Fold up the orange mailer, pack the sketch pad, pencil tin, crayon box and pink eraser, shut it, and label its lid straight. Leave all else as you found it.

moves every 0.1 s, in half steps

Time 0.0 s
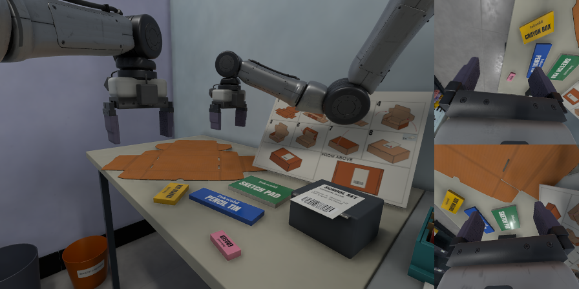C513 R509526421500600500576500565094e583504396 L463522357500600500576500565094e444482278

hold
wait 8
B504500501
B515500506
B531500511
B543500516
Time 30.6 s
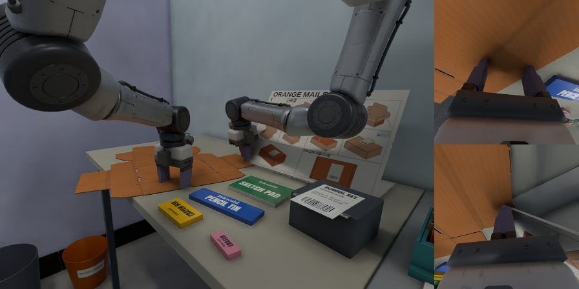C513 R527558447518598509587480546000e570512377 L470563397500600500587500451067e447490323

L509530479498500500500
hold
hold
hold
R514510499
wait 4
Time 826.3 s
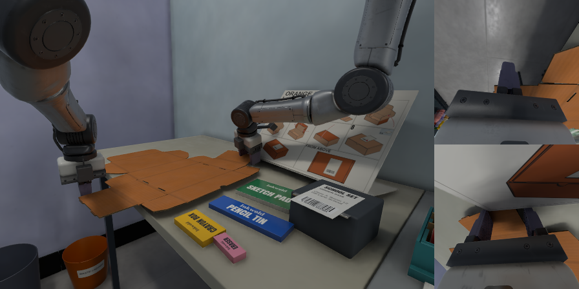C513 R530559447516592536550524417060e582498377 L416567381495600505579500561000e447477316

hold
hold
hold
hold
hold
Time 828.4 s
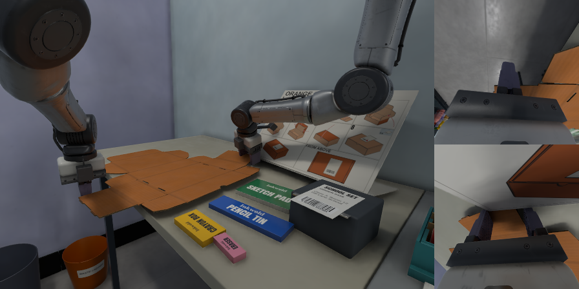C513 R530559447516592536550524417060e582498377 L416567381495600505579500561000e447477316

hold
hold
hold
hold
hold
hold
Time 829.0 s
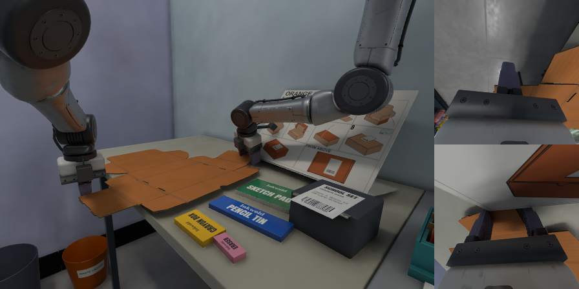C513 R530559447516592536550524417060e582498377 L416567381495600505579500561000e447477316

hold
hold
hold
hold
hold
hold
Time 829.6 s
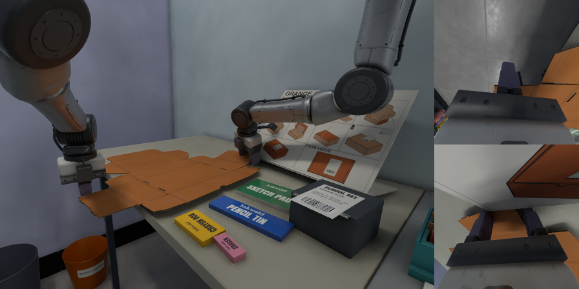C513 R530559447516592536550524417060e582498377 L416567381495600505579500561000e447477316

hold
hold
hold
hold
hold
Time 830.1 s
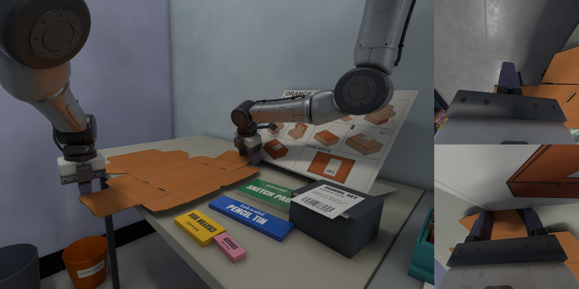C513 R530559447516592536550524417060e582498377 L416567381495600505579500561000e447477316

hold
hold
hold
hold
hold
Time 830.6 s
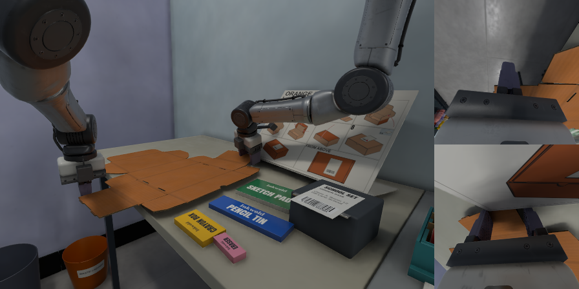C513 R530559447516592536550524417060e582498377 L416567381495600505579500561000e447477316

hold
hold
hold
hold
hold
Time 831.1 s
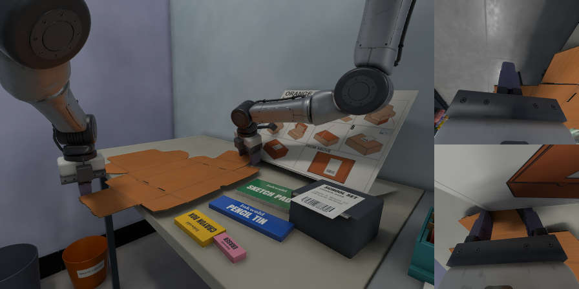C513 R530559447516592536550524417060e582498377 L416567381495600505579500561000e447477316

hold
hold
hold
hold
hold
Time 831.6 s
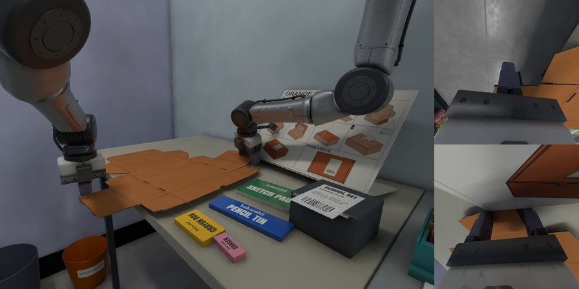C513 R530559447516592536550524417060e582498377 L416567381495600505579500561000e447477316

hold
hold
hold
hold
hold
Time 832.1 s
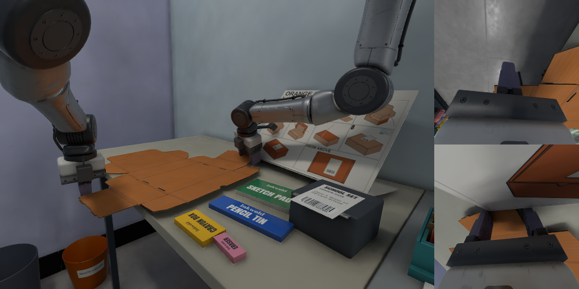C513 R530559447516592536550524417060e582498377 L416567381495600505579500561000e447477316

hold
hold
hold
hold
hold
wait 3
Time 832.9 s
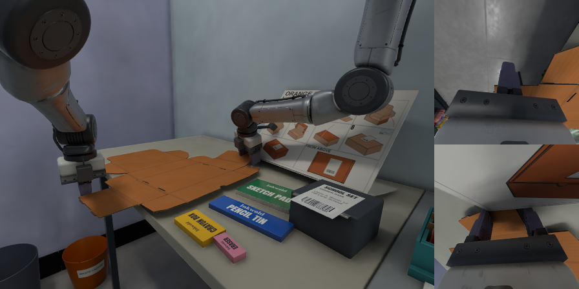C513 R530559447516592536550524417060e582498377 L416567381495600505579500561000e447477316

hold
hold
hold
hold
hold
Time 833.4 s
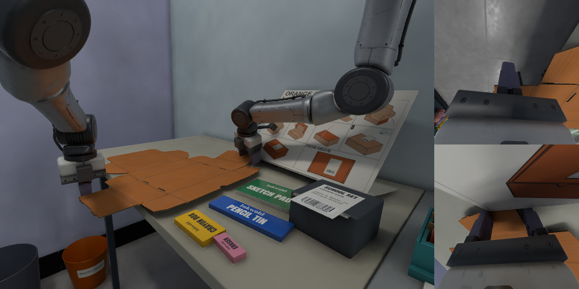C513 R530559447516592536550524417060e582498377 L416567381495600505579500561000e447477316

hold
hold
hold
hold
hold
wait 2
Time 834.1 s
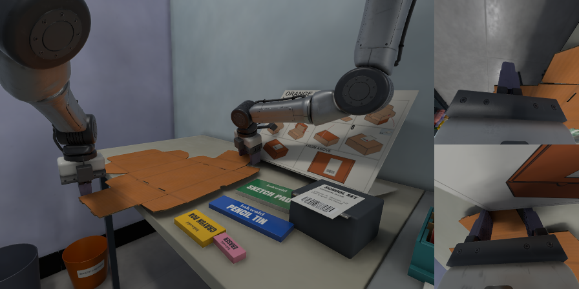C513 R530559447516592537550524417060e582498377 L416567381495600505579500561000e447477316

hold
hold
hold
hold
hold
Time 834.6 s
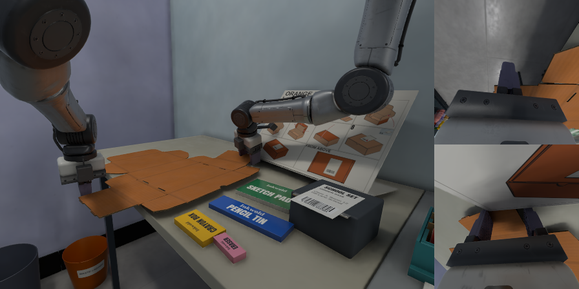C513 R530559447516592537550524417060e582498377 L416567381495600505579500561000e447477316

hold
hold
hold
hold
hold
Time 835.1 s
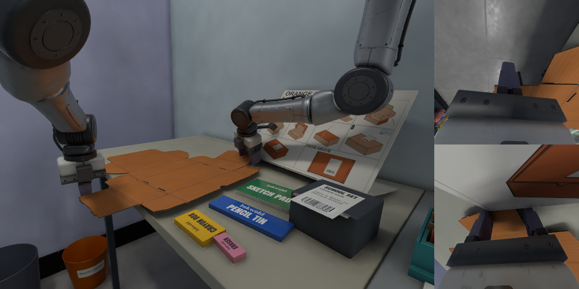C513 R530559447516592536550524417060e582498377 L416567381495600505579500561000e447477316

hold
hold
hold
hold
hold
hold
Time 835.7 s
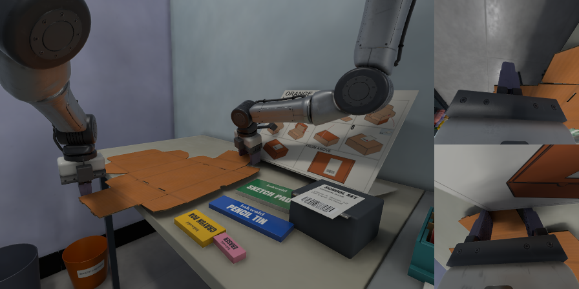C513 R530559447516592536550524417060e582498377 L416567381495600505579500561000e447477316

hold
hold
hold
hold
hold
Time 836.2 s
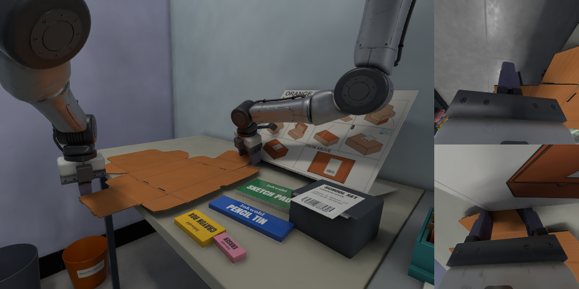C513 R530559447516592536550524417060e582498377 L416567381495600505579500561000e447477316

hold
hold
hold
hold
hold
hold
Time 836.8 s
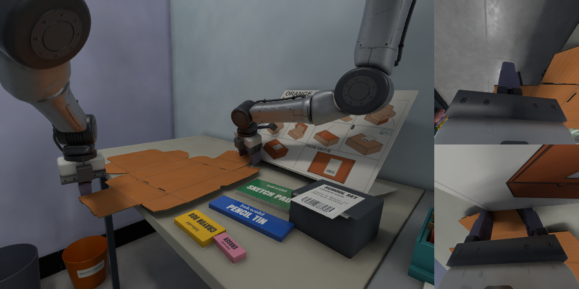C513 R530559447516592536550524417060e582498377 L416567381495600505579500561000e447477316

hold
hold
hold
hold
hold
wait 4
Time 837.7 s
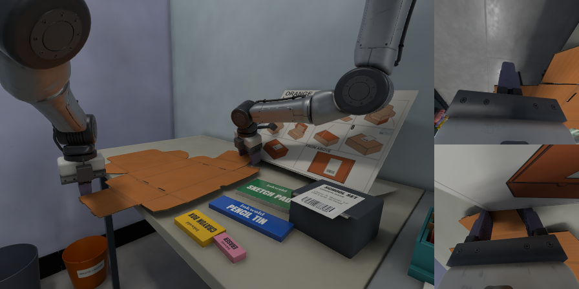C513 R530559447516592536550524417060e582498377 L416567381495600505579500561000e447477316

hold
hold
hold
hold
hold
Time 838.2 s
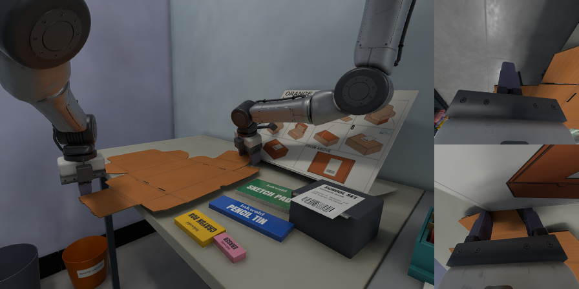C513 R530559447516592536550524417060e582498377 L416567381495600505579500561000e447477316

hold
hold
hold
hold
hold
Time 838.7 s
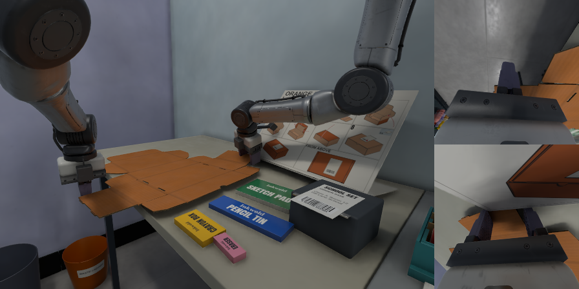C513 R530559447516592536550524417060e582498377 L416567381495600505579500561000e447477316

hold
hold
hold
hold
hold
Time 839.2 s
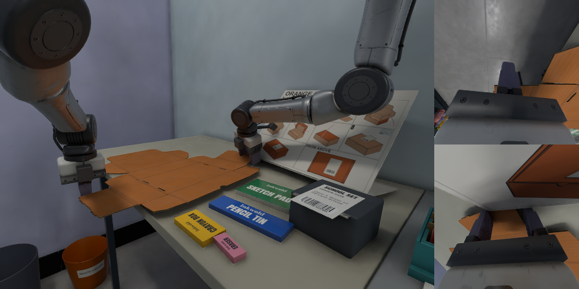C513 R530559447516592536550524417060e582498377 L416567381495600505579500561000e447477316

hold
hold
hold
hold
hold
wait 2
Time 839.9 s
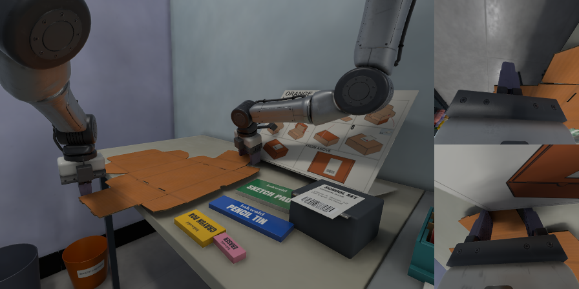C513 R530559447516592536550524417060e582498377 L416567381495600505579500561000e447477316

hold
hold
hold
hold
hold
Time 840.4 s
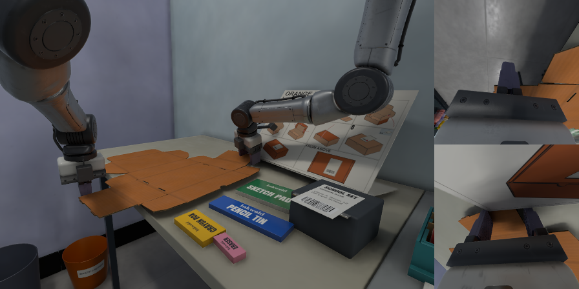C513 R530559447516592536550524417060e582498377 L416567381495600505579500561000e447477316

hold
hold
hold
hold
hold
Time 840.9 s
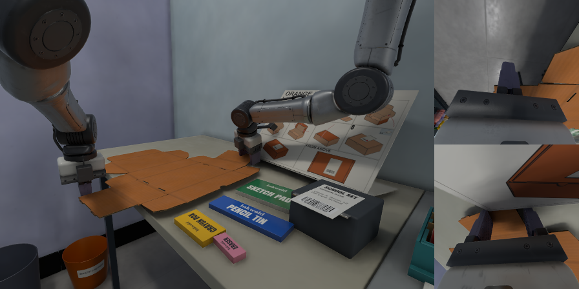C513 R530559447516592536550524417060e582498377 L416567381495600505579500561000e447477316

hold
hold
hold
hold
hold
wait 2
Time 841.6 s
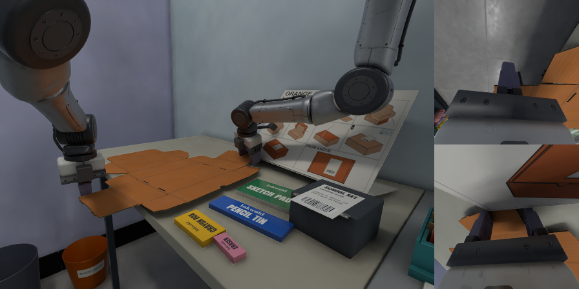C513 R530559447516592536550524417060e582498377 L416567381495600505579500561000e447477316

hold
hold
hold
hold
hold
hold
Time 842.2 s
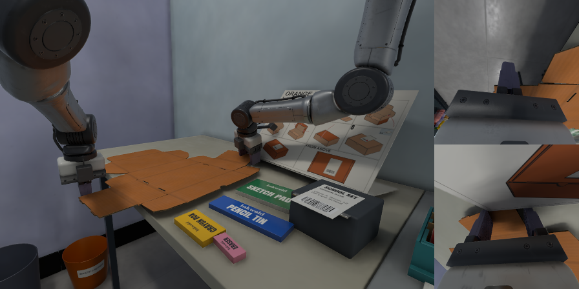C513 R530559447516592536550524417060e582498377 L416567381495600505579500561000e447477316

hold
hold
hold
hold
hold
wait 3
